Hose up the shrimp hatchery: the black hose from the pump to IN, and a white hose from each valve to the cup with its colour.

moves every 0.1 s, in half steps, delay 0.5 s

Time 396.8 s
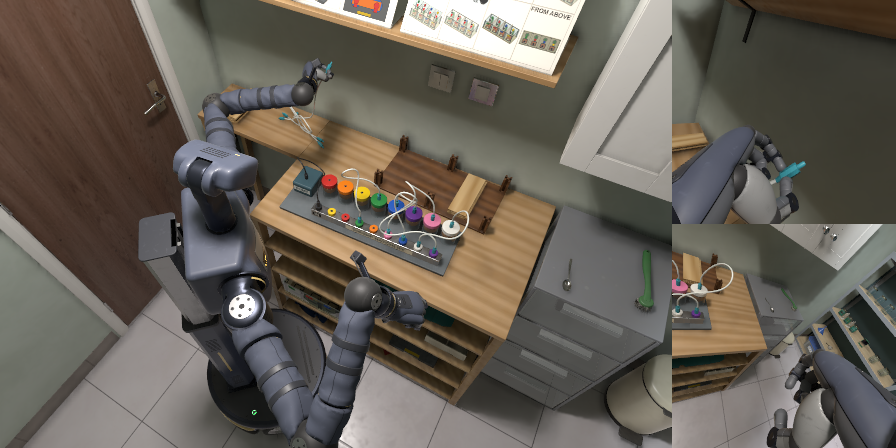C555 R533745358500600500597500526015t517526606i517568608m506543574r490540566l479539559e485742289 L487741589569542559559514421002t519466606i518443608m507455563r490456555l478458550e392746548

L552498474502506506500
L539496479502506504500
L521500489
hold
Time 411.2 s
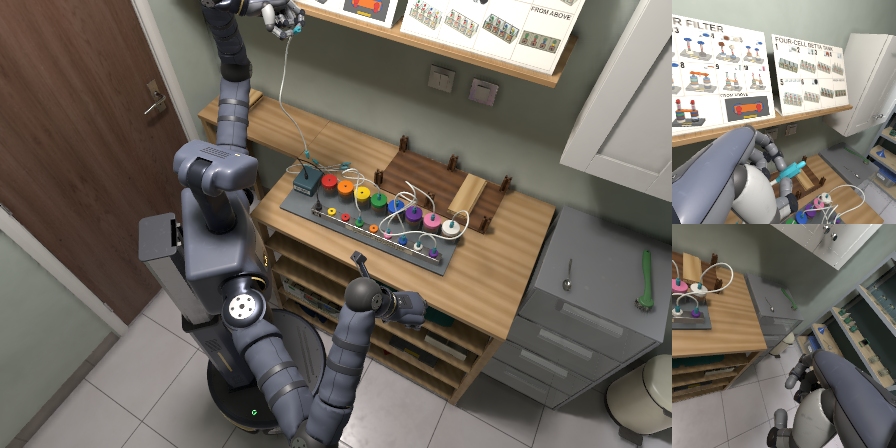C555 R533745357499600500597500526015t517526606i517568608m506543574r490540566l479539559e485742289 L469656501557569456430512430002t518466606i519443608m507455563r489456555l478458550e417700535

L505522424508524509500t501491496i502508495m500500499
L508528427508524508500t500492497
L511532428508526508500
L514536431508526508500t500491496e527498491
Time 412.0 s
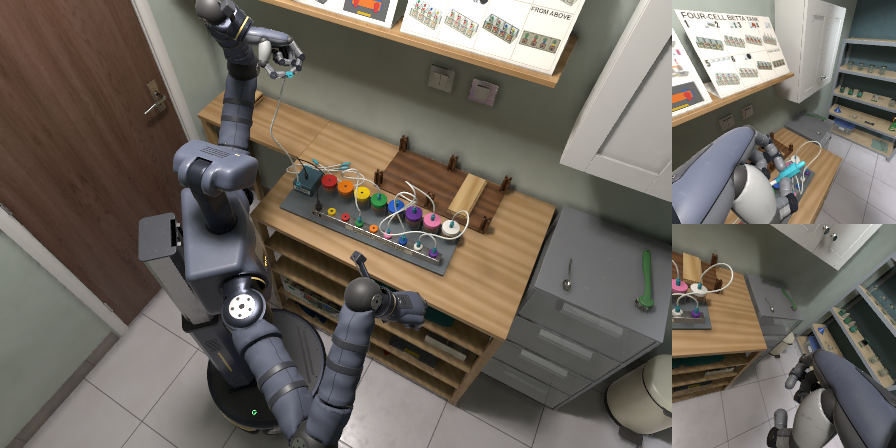C555 R532745357500600500597500526015t517526606i517568608m506543574r490540566l479539559e485742289 L467664468529580448409507460002t518466606i519443608m507455562r489456555l478458550e427694529

L530554448509524505500t501486493i500513491
L532556452509524505500t502487493
L534558457509524505500t501490495i502510494m500500499
L534560462508522503500t501492496i501509495e535518496
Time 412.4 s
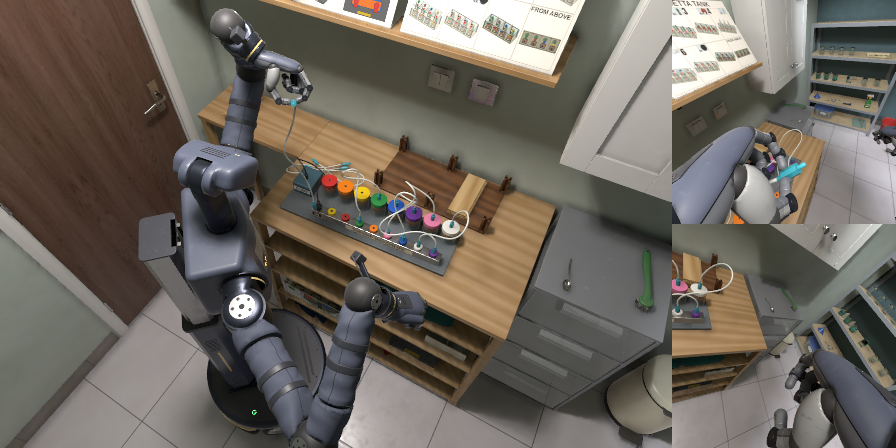C555 R533745357500600500597500526015t517526606i517568608m506543574r490540566l479539559e485742289 L471674455516585449403504478001t518465606i521443608m507455563r489456555l478458550e434695528

L533558464508520503500t501493496i502508495e532518497
L528548473507516501500t501492496
L522536480504512500500
L511520489m500500501
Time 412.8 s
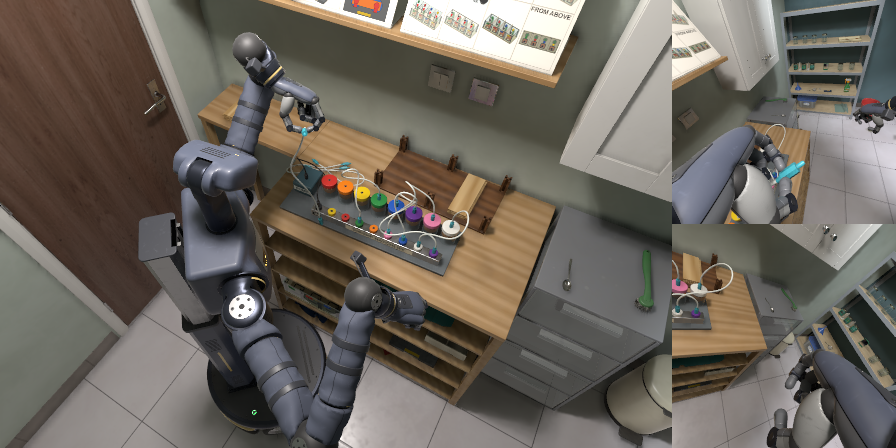C555 R533745357500600500597500526015t517526606i517568608m506543574r490540566l479539559e485742289 L479688443502589454400501498002t518466606i518443608m507455562r489456555l478458550e443698526

L503506497500502500500i500508495
hold
hold
hold
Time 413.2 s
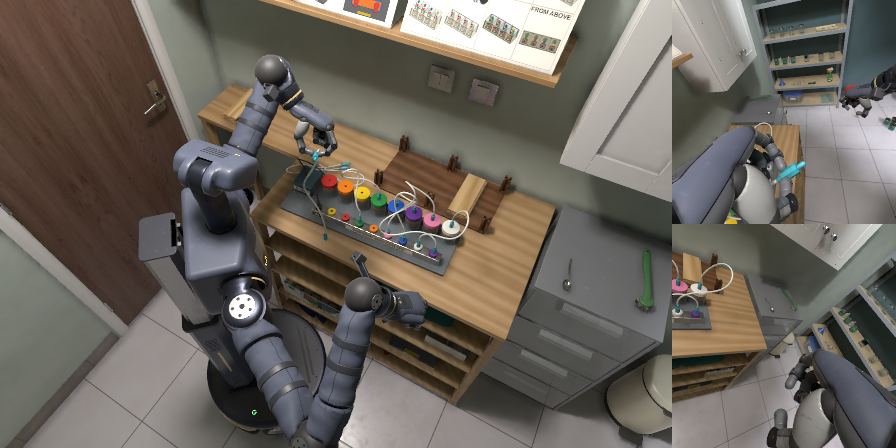C555 R533745357500600500597500526015t517526606i517568608m506543574r490540566l479539559e485742289 L484698438496591458400500508002t519466606i520443608m507455562r489456555l478458550e449701526

hold
hold
hold
hold
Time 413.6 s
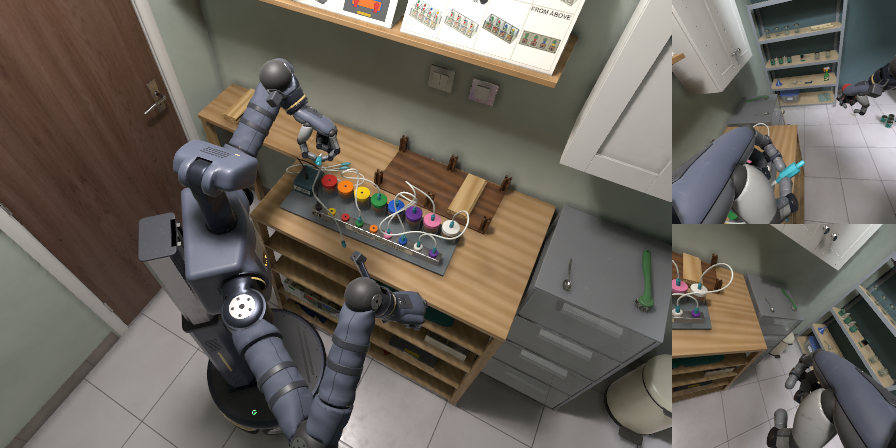C555 R532745357500600500597500526015t517526606i517568608m506543574r490540566l479539559e485742289 L484698438496591458400500509002t519466606i518443608m507455563r489456555l478458550e450702526

hold
hold
hold
hold
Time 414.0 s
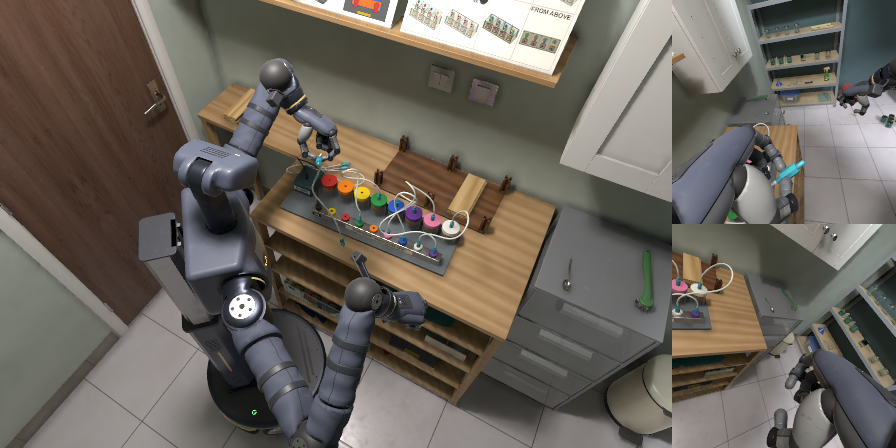C555 R533745357500600500597500526015t517526606i517568608m506543574r490540566l479539559e485742289 L484698438496591458400500509002t519466606i518443608m507455563r489456555l478458550e450702526

hold
hold
hold
hold
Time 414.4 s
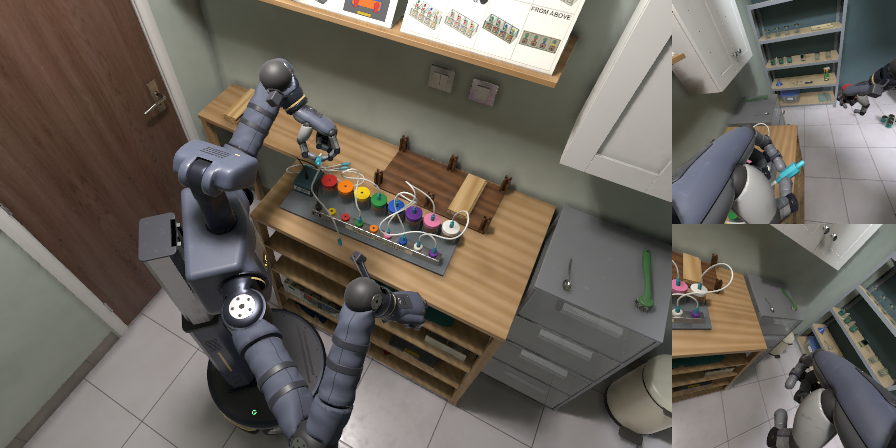C555 R533745357500600500597500526015t517526606i517568608m506543574r490540566l479539559e485742289 L484698438496591458400500509002t519466606i518443608m507455563r489456555l478458550e450702526

hold
hold
hold
hold
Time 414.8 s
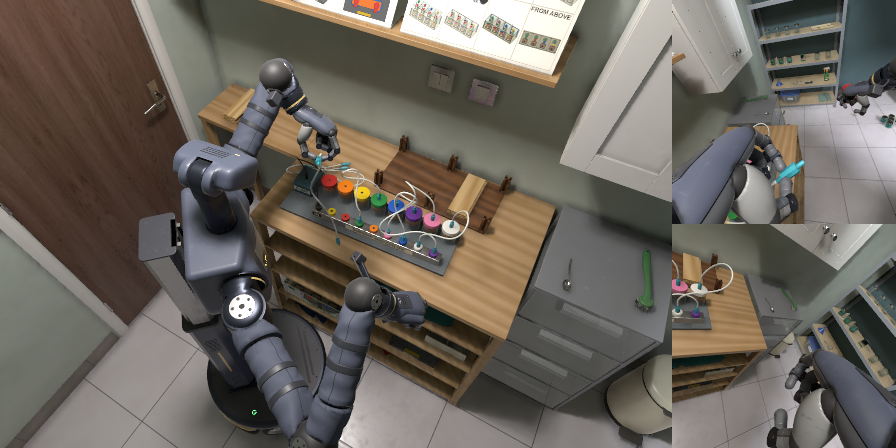C555 R533745357500600500597500526015t517526606i517568608m506543574r490540566l479539559e485742289 L484698438496591458400500509002t519466606i518443608m507455563r489456555l478458550e450702526

hold
hold
hold
hold
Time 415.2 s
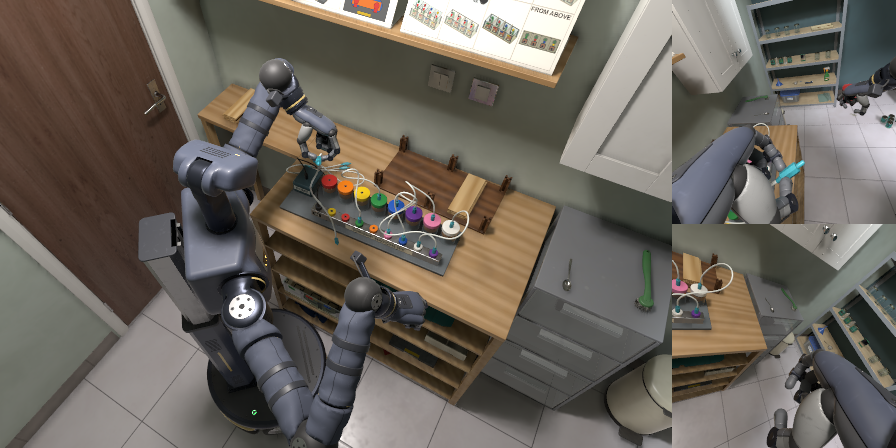C555 R533745357500600500597500526015t517526606i517568608m506543574r490540566l479539559e485742289 L484698438496591458400500509002t519466606i518443608m507455563r489456555l478458550e450702526

hold
hold
hold
hold
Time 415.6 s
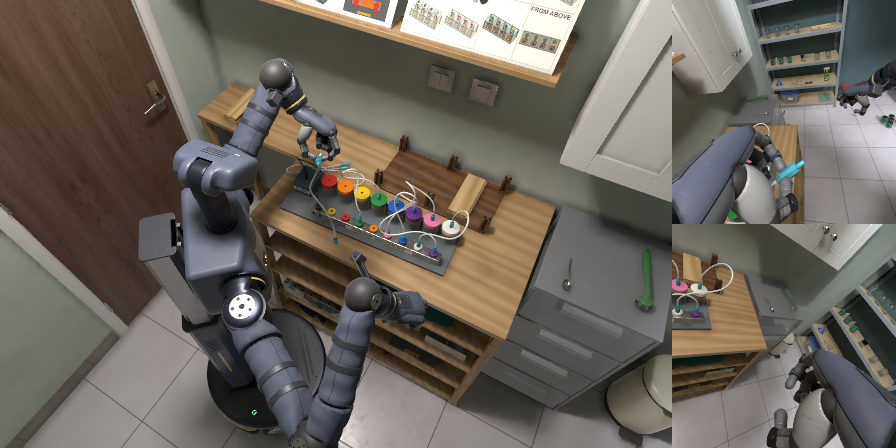C555 R533745357500600500597500526015t517526606i517568608m506543574r490540566l479539559e485742289 L484698438496591458400500509002t519466606i518443608m507455563r489456555l478458550e450702526

hold
hold
hold
hold
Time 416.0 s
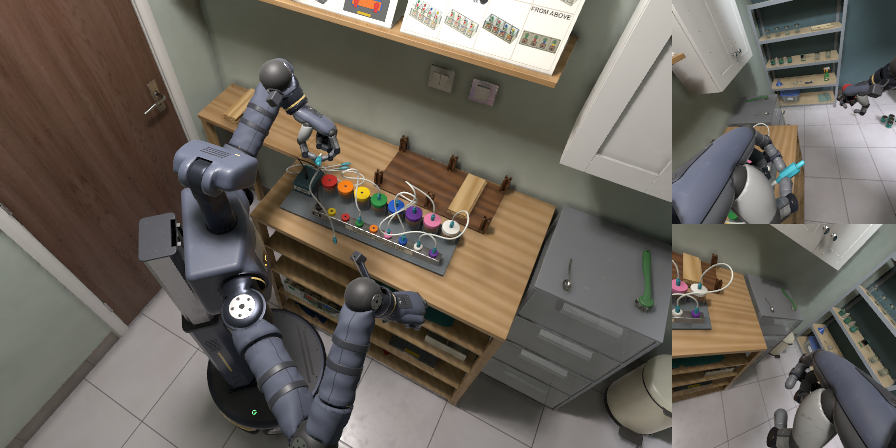C555 R533745357500600500597500526015t517526606i517568608m506543574r490540566l479539559e485742289 L484698438496591458400500509002t519466606i518443608m507455563r489456555l478458550e450702526

hold
hold
hold
Lt500493496
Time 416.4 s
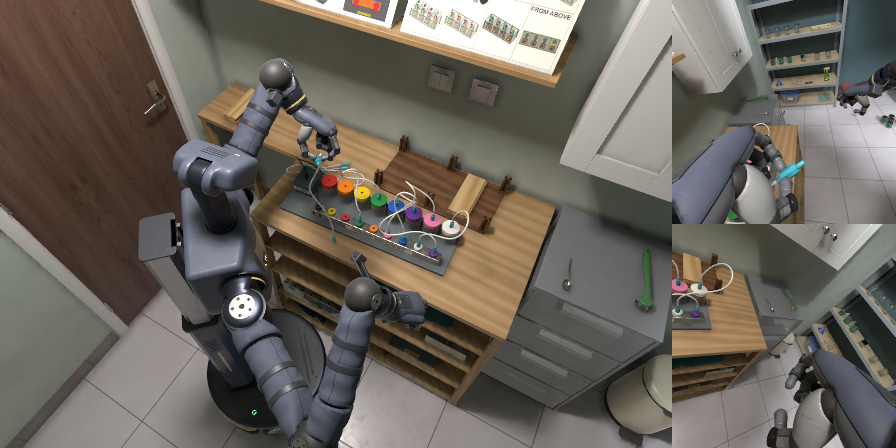C555 R533745357500600500597500526015t517526606i517568608m506543574r490540566l479539559e485742289 L484698438496591458400500509002t519466606i518443608m507455563r489456555l478458550e450702526

hold
hold
hold
hold
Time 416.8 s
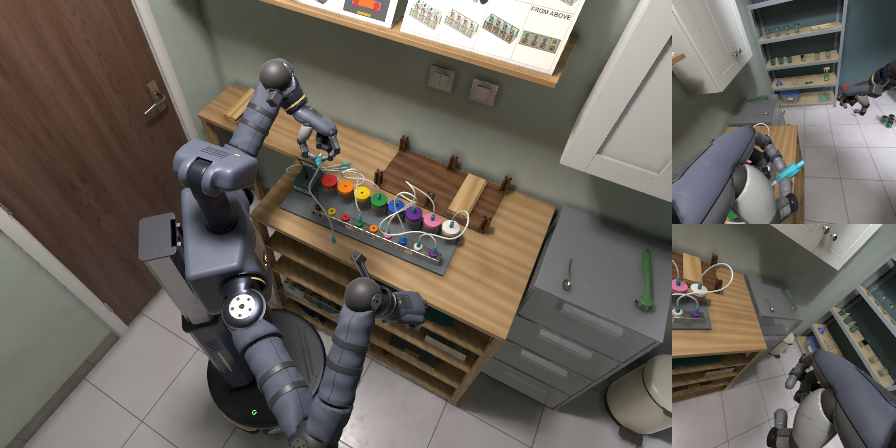C555 R533745357500600500597500526015t517526606i517568608m506543574r490540566l479539559e485742289 L484698438496591458400500509002t519466606i518443608m507455563r489456555l478458550e450702526

hold
hold
hold
hold
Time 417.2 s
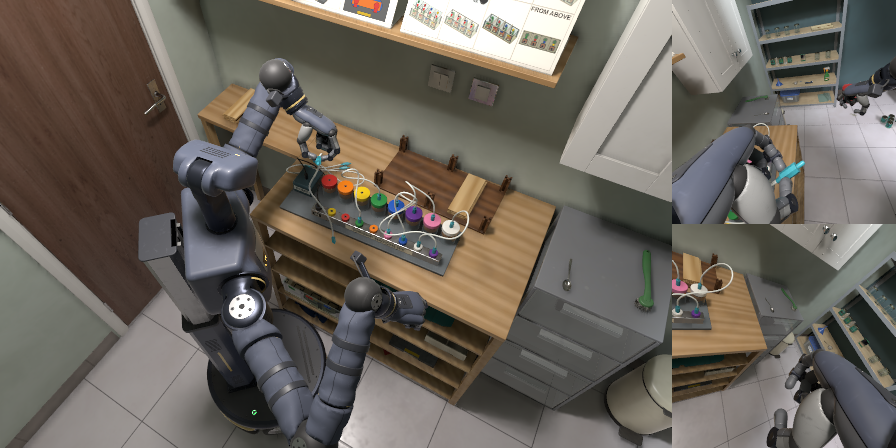C555 R533745357500600500597500526015t517526606i517568608m506543574r490540566l479539559e485742289 L484698438496591458400500509002t518466606i518443608m507455563r489456555l478458550e450702526

R507510517496492500500t500501500i500498500
R513520536488482498500i500498499
R521532554483472496500t501508498i502492497m500500498r500500498l500500498
R525544570481464495500t500502499i500498499m499500500r500501500l499500500
R524554583476456490500t501508498i501493498m500500498r500501498l500500499
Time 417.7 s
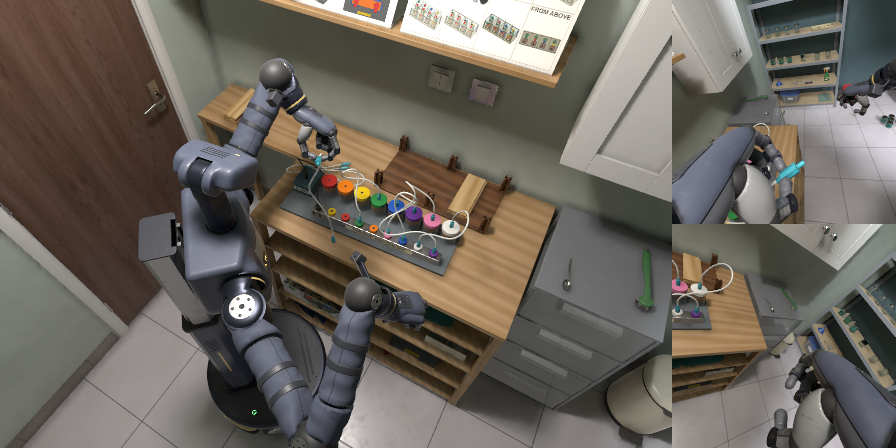C555 R533745358500600500596500527015t517526606i517568608m506543574r490540566l479539559e485742289 L484698438496591458400500509002t518466606i518443608m507455563r489456555l478458550e450702526

R519562592472450486500t500498501i500500501m500500501r500500501l500500501e556510550
R513566597474448481500t500503499i500496499m500500499r500500499l501500499
R507568597477448477500t500496501i499504502m500500502r500500502l500500501
R497570595479446472500t500497501r500500501
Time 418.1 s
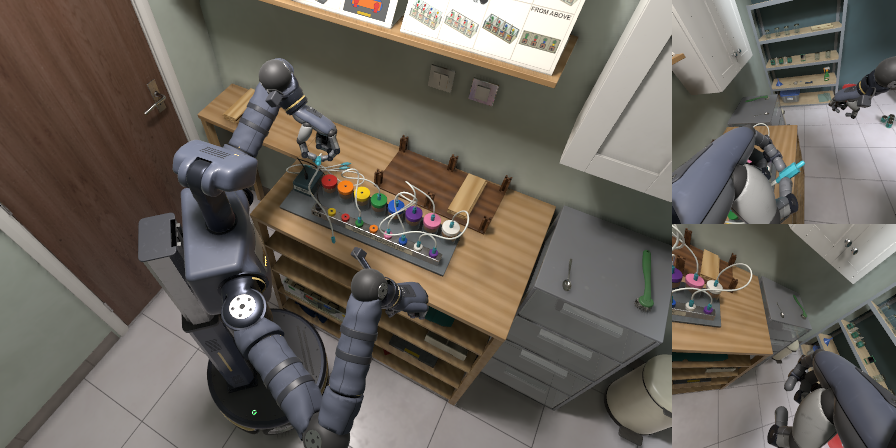C555 R537753370504599487588503547008t517530605i518563606m506543573r490540565l478539559e493743295 L484698438496591458400500509002t518466606i518443608m507455563r489456555l478458550e450702526

R489572592482446468500l500500501
R479574589488448466500
R472576588493448464500
R462578584497448462500
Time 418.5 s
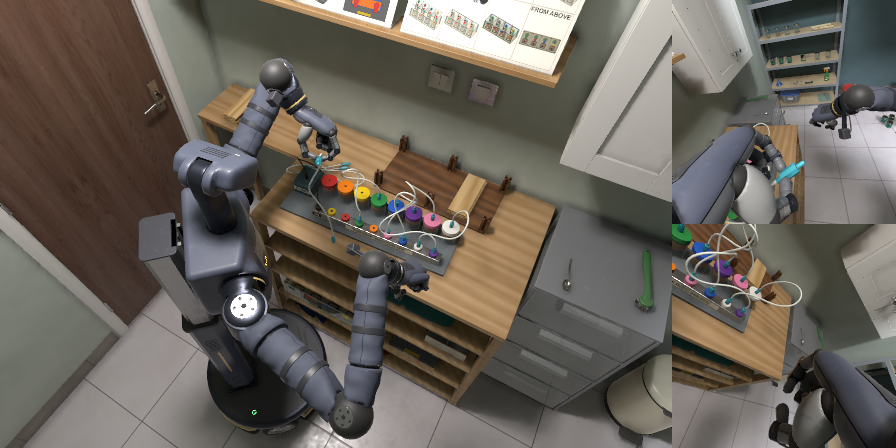C555 R541767390526593474564504576007t518531605i518563607m506543574r490541565l479539559e505746306 L484698438496591458400500509002t518466606i518443608m507455563r489456555l478458550e450702526

R454578581501448462500e502558519
R448576577504448464500e496560515
R444572572506448463500e489566509
R437568566509446466500e481564502
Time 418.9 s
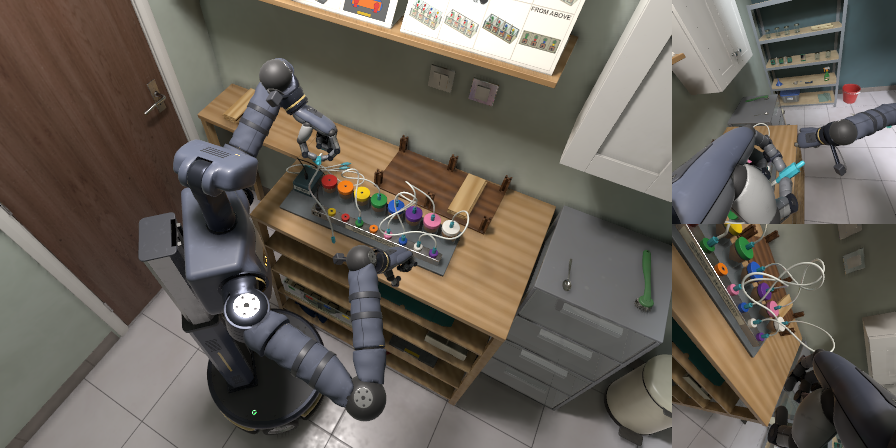C555 R538782409557580482531499595010t518529606i518565608m506543574r490541566l478539559e511755315 L484698438496591458400500509002t518466606i518443608m507455563r489456555l478458550e450702526

R433562557508444468500
R428554546507444471500
R423546535508442473500
R416538523506442473500
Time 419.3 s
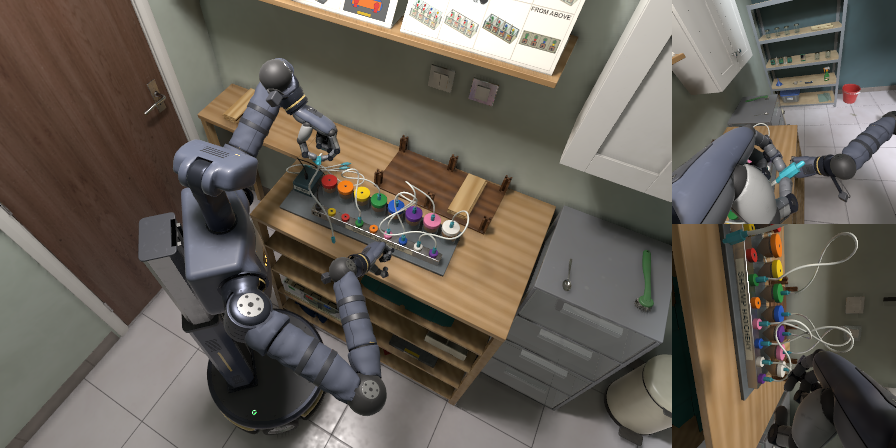C555 R527797426578562510493494600010t518529606i518565608m506543574r490541566l478539559e511768320 L484698438496591458400500509002t518466606i518443608m507455563r489456555l478458550e450702526

R409528517503442472500
R402516520506452469500
R398508526512466467500
R405500532515484470500
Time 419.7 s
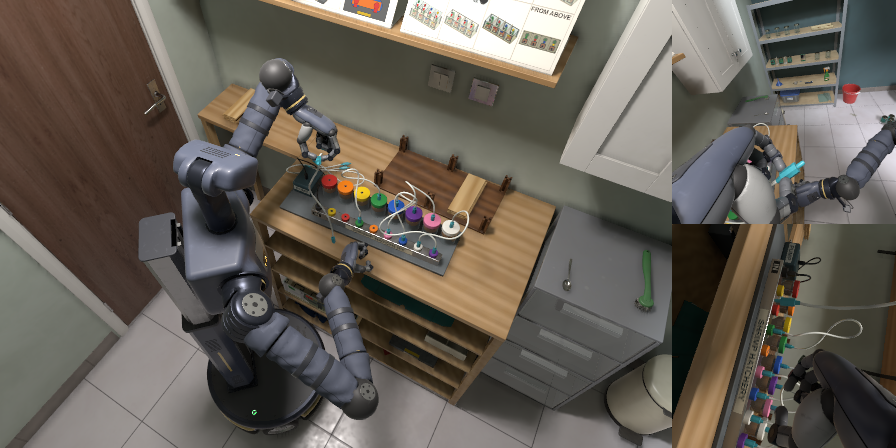C555 R514806436579546541457494590010t518529606i518565608m506543574r490541566l478539559e506778318 L484698438496591458400500509002t518466606i518443608m507455563r489456555l478458550e450702526

R421492534517498473500e469580544 Lt499493497
R443488531515508479500
R462488523511512485500
R481494512507508491500
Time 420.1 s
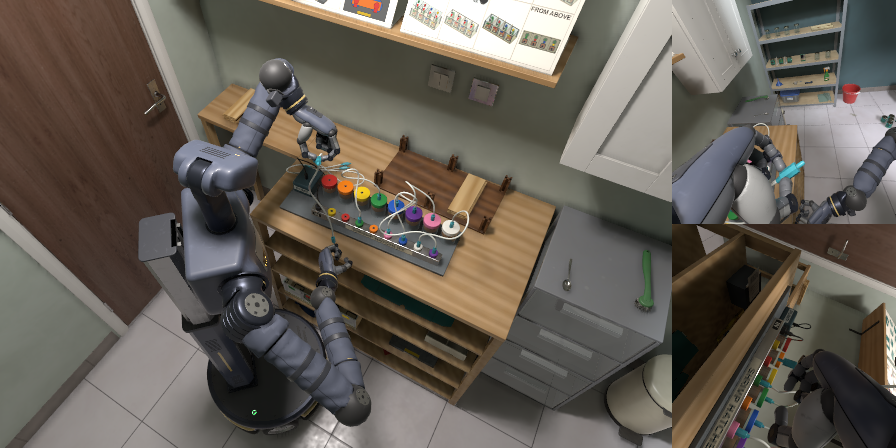C555 R490809443568523570428505569010t518529606i518565608m506543574r490540566l478539559e502785318 L484698438496591458400500509002t518466606i518443608m507455563r489456555l478458550e450702526

hold
hold
hold
hold
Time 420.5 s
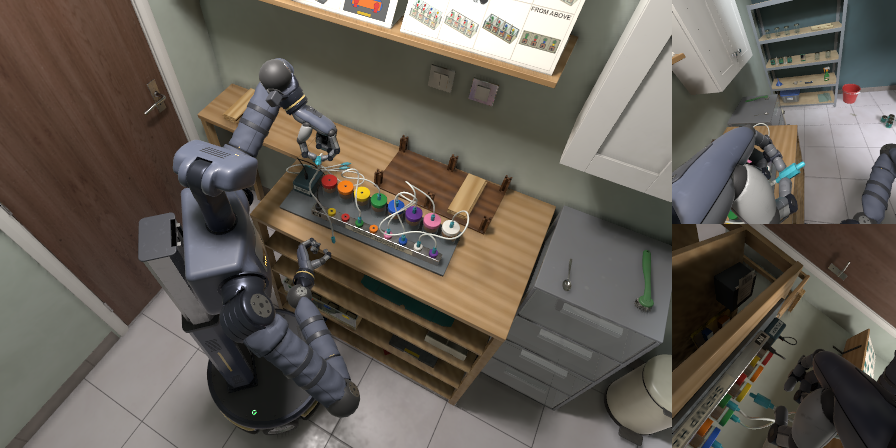C555 R480807448573507568432508573010t518529606i518565608m506543574r490540566l478539559e495800327 L484698438496591458400500509002t518466606i518443608m507455563r489456555l478458550e450702526

R501500502
R509502507497500503500
R520504516496500506500
R529506522499500507500
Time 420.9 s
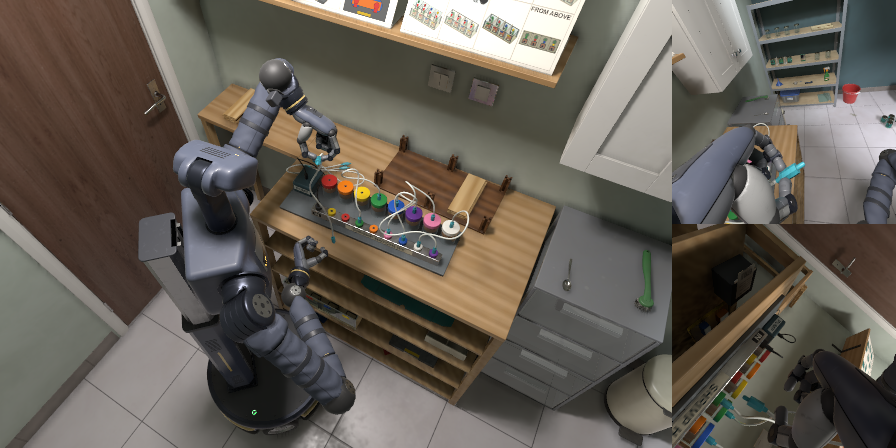C555 R479806449574505567433508574010t518529606i518565608m506543574r490541566l478539559e494802327 L484698438496591458400500509002t517466606i518443608m507455563r489456555l478458550e450702526

R533508527499500507500
R533506525498500505500
R527504523497500503500
R521504519499500503500
R514504513
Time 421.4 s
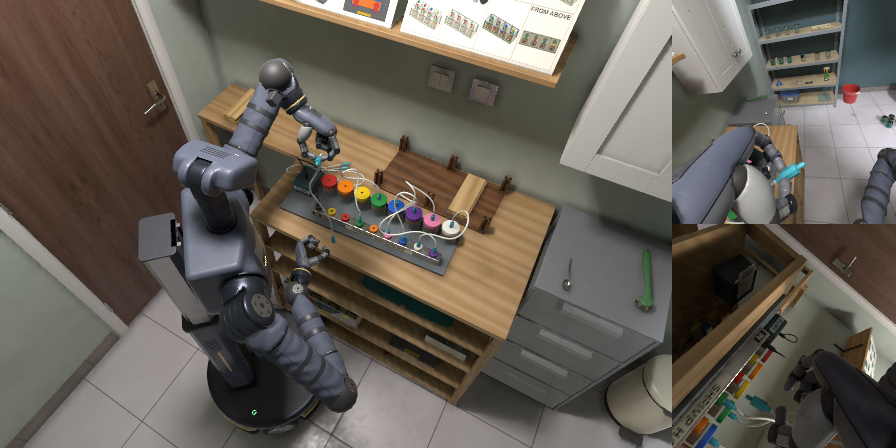C555 R482807451574508567433508573010t518529606i518565608m506543574r490540566l478539559e497801330 L484698438496591458400500509002t517466606i518443608m507455563r489456555l478458550e450702526

R509502507
R503500501
hold
hold
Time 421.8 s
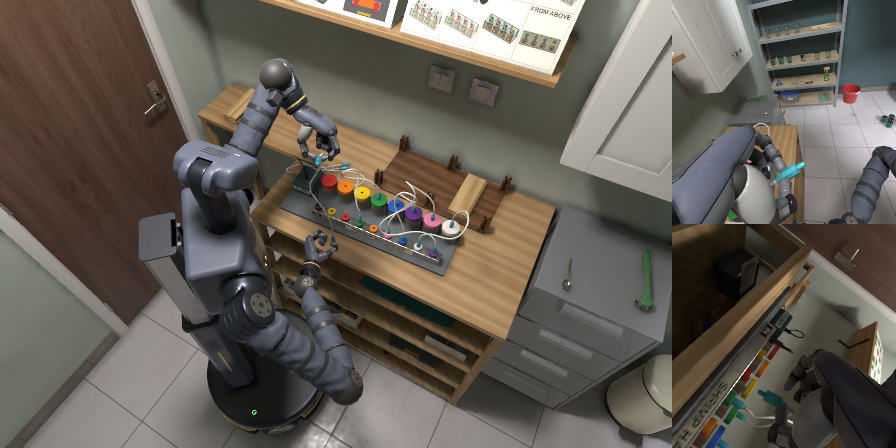C555 R488809456574512567432506574010t518529606i518565608m506543574r490540566l478539559e500799334 L484698438496591458400500509002t517466606i518443608m507455563r489456555l478458550e450702526

Rt500504500i501496500
Rt500505500i501495500
R499502498
Ri500495500
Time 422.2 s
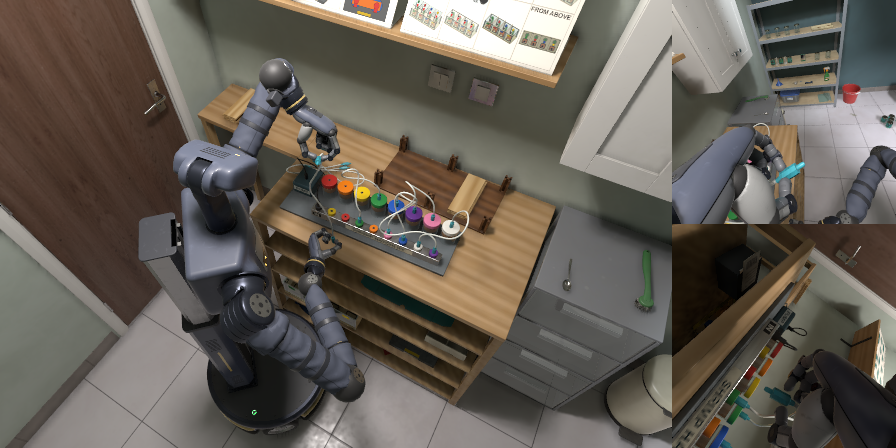C555 R490809458573512567432506573010t518529606i518565608m506543574r490541566l478539559e500799334 L484698438496591458400500509002t517466606i518443608m507455563r489456555l478458550e450702526

Ri500495500
Rt500500499i500498499
Rt501508496i502493495m500500497r500500498l500500498 B500500501
Rt502515492i503487491r500500497l501500497 B500500509
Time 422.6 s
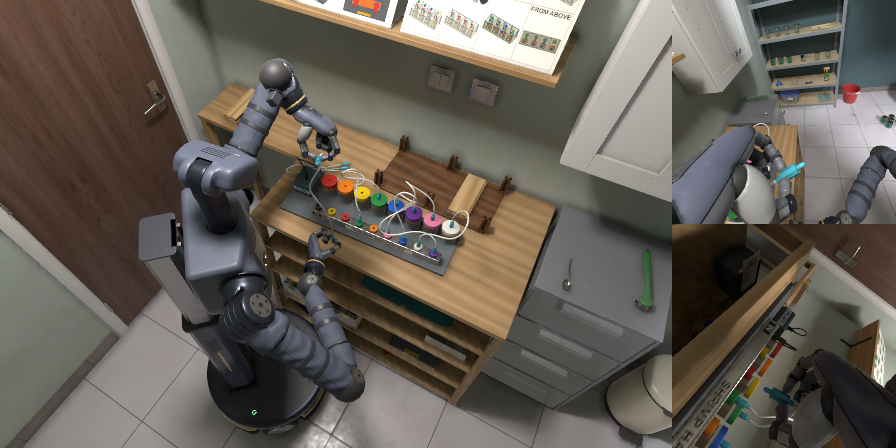C555 R490809458573512567432506573004t518533606i518561608m506543574r490540566l478539559e500799334 L484698438496591458400500509002t517466606i518443608m507455563r489456555l478458550e450702526

Rt502516491i503486491m500500497 B500500525
Rt502517491i503484490m500500497r500500497l501501497 B500500543
Rm500500497r500500497 B500500556
R498498505m500500497r500500497l500500498 L496500506 B500500564
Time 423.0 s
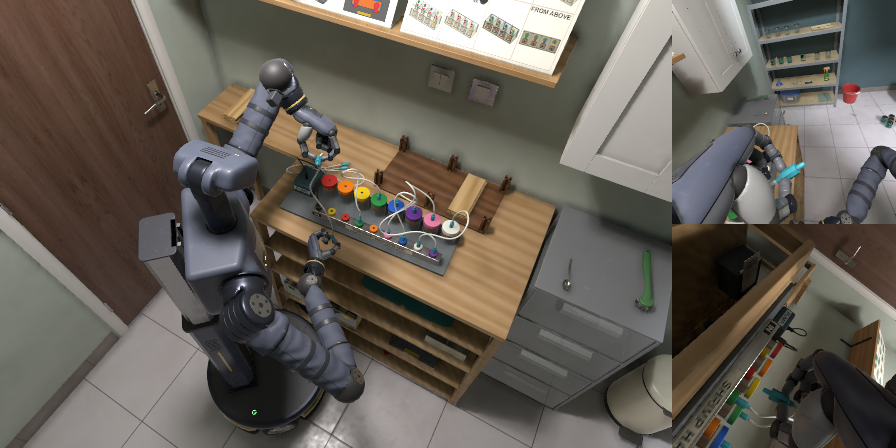C555 R490809458573512567432506573001t518534605i519558607m506543573r490541565l478539558e500799334 L484698438496591458400500508002t517466606i518443608m507455563r489456555l478458550e450702526

Ri503483490m500500497r500500497l500500498 B500500568
B500500565
Rm500500497r500501497l500501498 B500500557
B500500545
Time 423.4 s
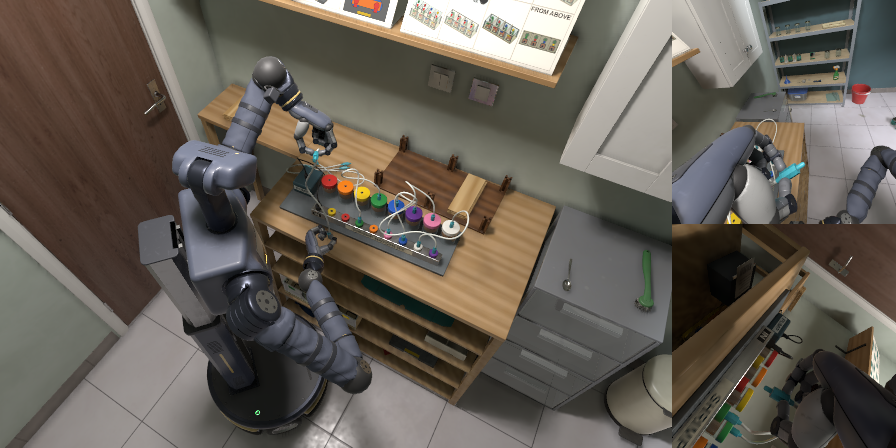C555 R484809466566512575425506565000t518535605i519558607m506543569r490540561l479540555e508799344 L480698446501591458400500498002t517466606i518443608m507455563r489456555l478458550e437702529

L502498498 B500500529
R502500498m500501498r499501499l500501499
L504500496
hold
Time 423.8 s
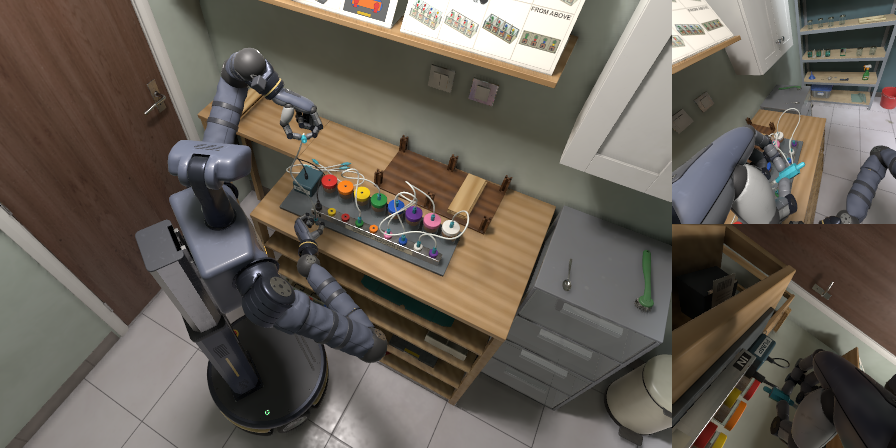C555 R472809479551512585414506550000t518535606i519557608m506543566r490541558l479540553e518799364 L472698459509590458402500479002t517466606i518443608m507455563r489456555l478458550e413702532

R502500498
hold
hold
hold
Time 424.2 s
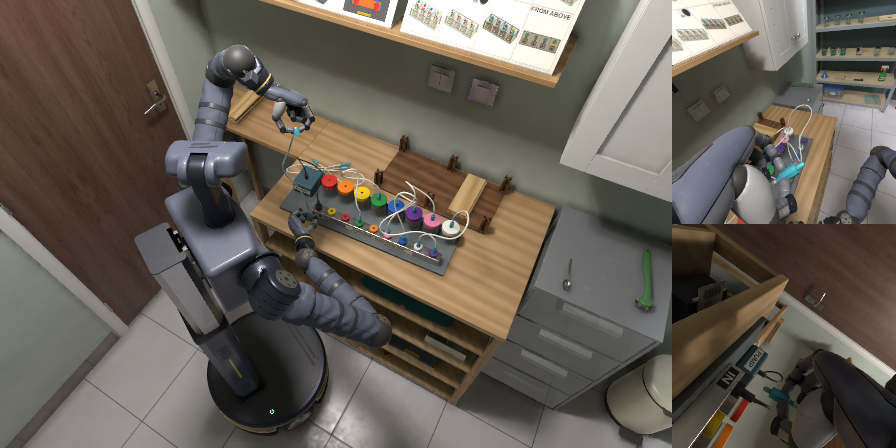C555 R468809482546512588411506546001t518535606i519557608m506544563r490542556l478541551e520799370 L469698462511591459403500474002t517466606i518443608m507455563r489456555l478458550e407702532

hold
E497501
E479508
E449518
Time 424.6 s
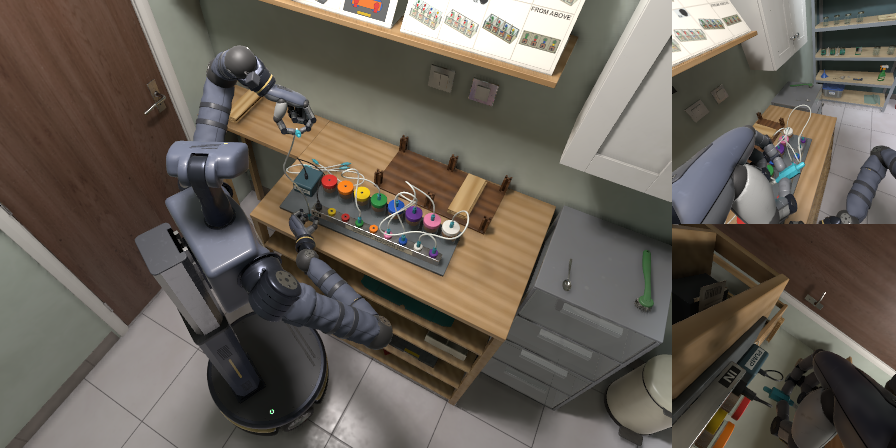C555 R468809482546512588411506546001t518535606i519557608m506544563r490542556l478541551e520799370 L469698462511591459403500474002t517466606i518443608m507455563r489456555l478458550e407702532

E416529
E394536
E390538
E406532
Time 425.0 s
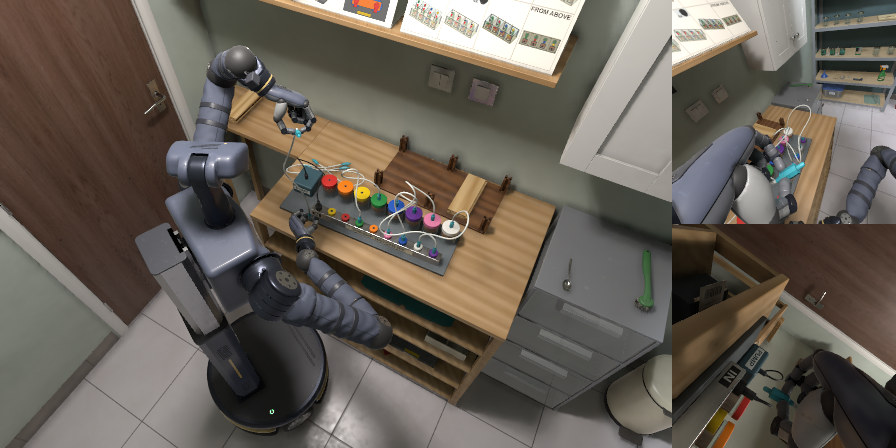C555 R468809482546512588411506546001t518535606i519557608m506544563r490542556l478541551e520799370 L469698462511591459403500474002t517466606i518443608m507455563r489456555l478458550e407702532

E438521
hold
hold
hold
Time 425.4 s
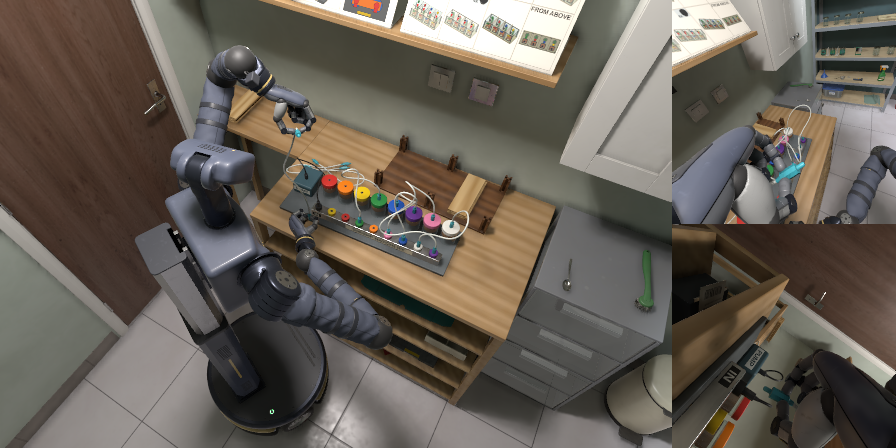C555 R468809482546512588411506546001t518535606i519557608m506544563r490542556l478541551e520799370 L469698462511591459403500474002t517466606i518443608m507455563r489456555l478458550e407702532

hold
hold
hold
R519498508500496500500 L515508503506502501500
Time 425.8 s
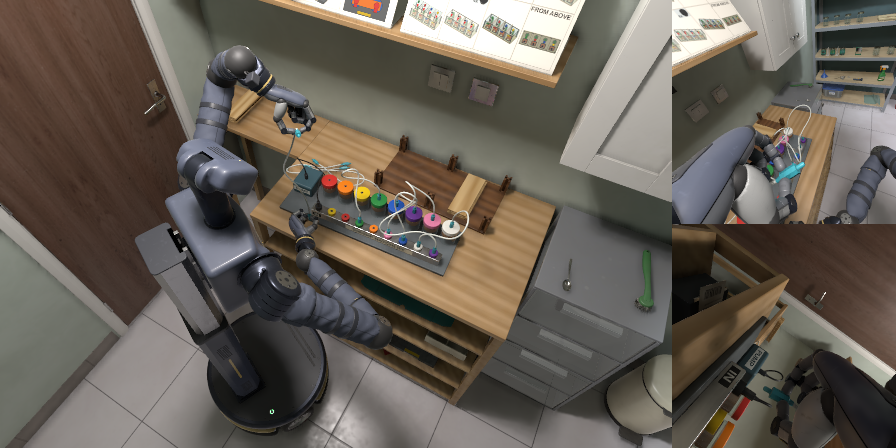C555 R468809482546512588411506546001t518535606i519557608m506544563r490542556l478541551e520799370 L469698462511591459403500474002t517466606i518443608m507455563r489456555l478458550e407702532

R538492518502490499500 L533516506511506504500t502493497
R553480537501486502500 L553526511517510505500
R561468554499486506500 L568532514521512504500
R565456574495492509500 L582538519527514504500t500491496i502509494
R564448589492500512500 L592542521532516505500t500490495i502510493
R565456597490520510500 L598542523534518504500t501488494i503512492
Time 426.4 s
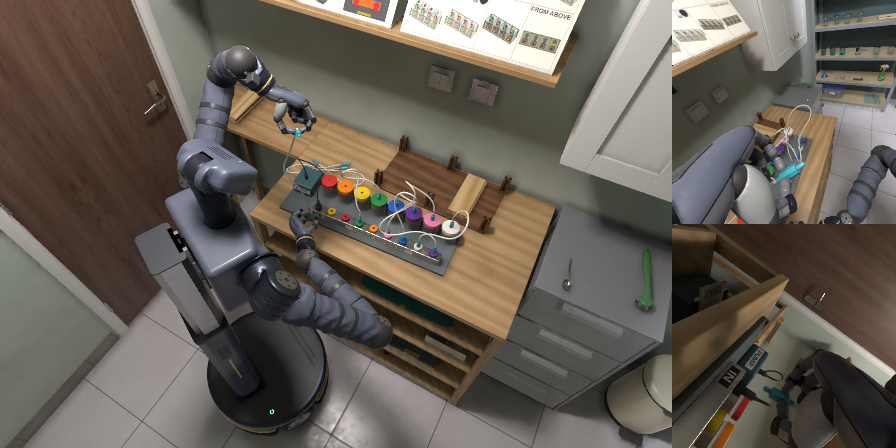C555 R471809483544512589410506544001t518535606i519557608m506544563r490542556l478541551e523796369 L471699462510592461403500475002t517466606i518443608m507455563r489456555l478458550e410702532

R567472595491538508500e503458596 L603540522535520502500t501486493i503514491e559500468
R559490586497544503500e482498586 L602538521534518501500t501484492i503515490
R546502570503542497500 L596534520533518499500t502482490i504516488
R527522543505528496500 L585528519530516499500
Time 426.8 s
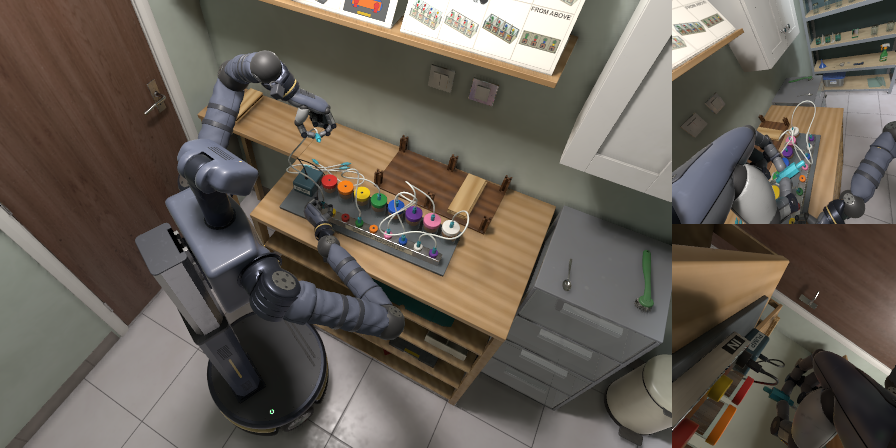C555 R485800499537516591407501538001t518535606i519557608m506544563r490542556l478541551e531782379 L489708467502598480401500486002t518466606i518443608m507455563r489456555l478458550e421703528

R514534520503514497500 L571520515526512497500t501483490
R504528505 L556514509520510496500
R499510498 L541510506515508496500
L521504504
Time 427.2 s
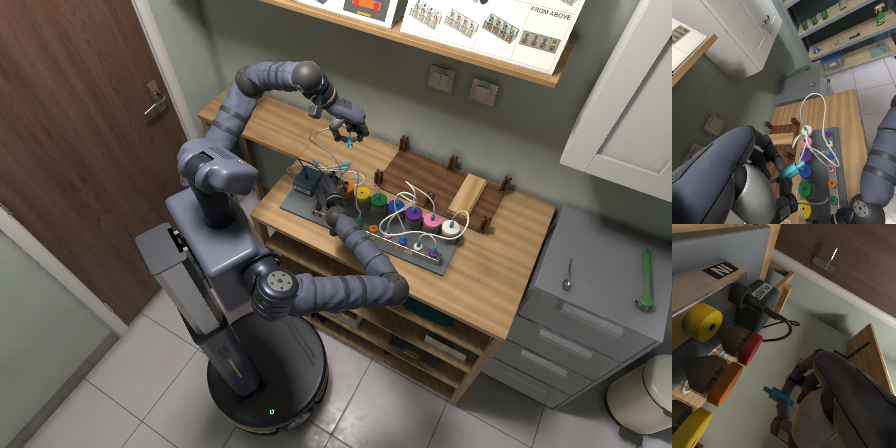C555 R498797517561520577421500562001t518535606i519557608m506544563r490542556l478541551e528779397 L510716473499600504400499500001t518465606i519443608m507455563r489456555l478458550e434704521

Rt501516491i503483488m500501500r500501499 L505502503t501487493i503513491m500500499
Lt500492496i502509494
Lt500493497i502508495
hold
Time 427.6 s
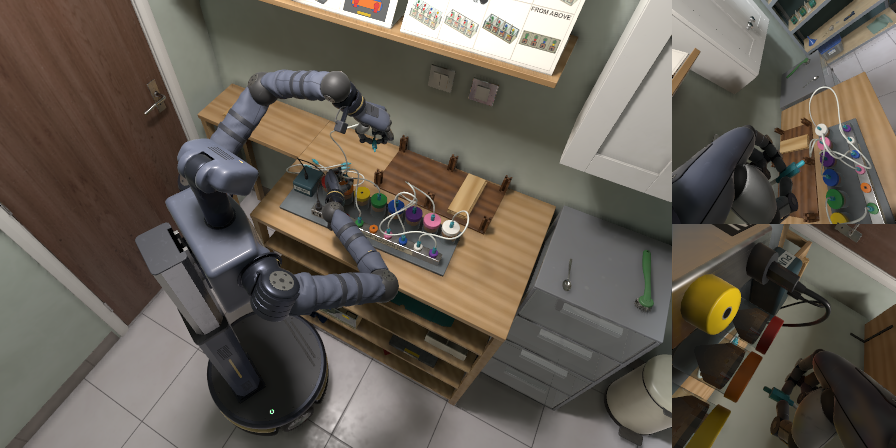C555 R500802519565518573425500567001t518535606i519557608m506544563r490542556l478541551e525785398 L523720476501598519400499508001t519465606i518443608m507455563r489456555l478458550e441704515

hold
L499498498
L499498498
hold
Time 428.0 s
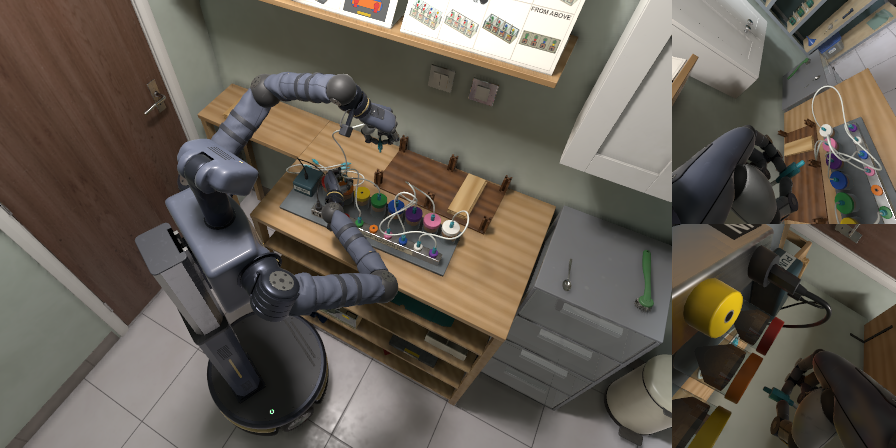C555 R500802519565518573425500567001t518535606i519557608m506545563r490543556l478541551e525785398 L524720476502598520400500508002t519466606i519443608m507455562r489456555l478458550e442705515

R500500500
hold
hold
R497514497506500501500
